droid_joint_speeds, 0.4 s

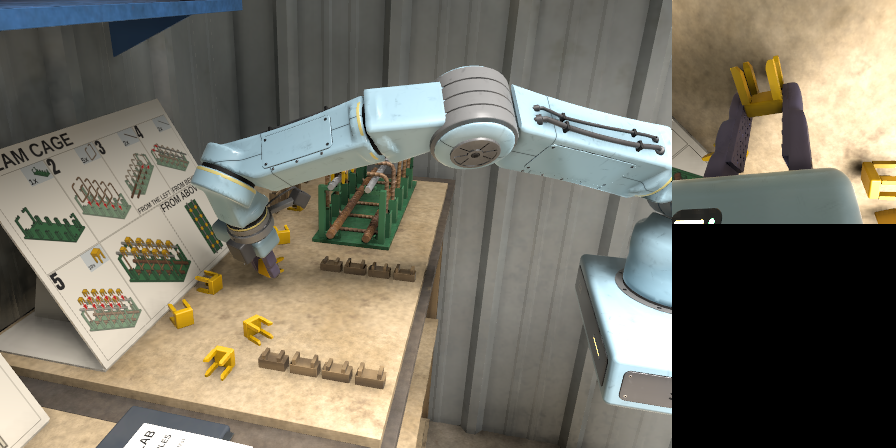R joints -35 69 -43 57 -7 91 -89, 680 141 55, -13 -39 -91, -92 39 -4, 25. Torso joints 544. Base. Camera 376 880 468, 24 -89 -39, -97 -26 0

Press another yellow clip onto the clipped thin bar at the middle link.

[-0.38, -0.33, -0.43, 0.89, 0.71, -1.25, 0.58, 1.00, 0.001, 0.000, 0.000, 0.000]
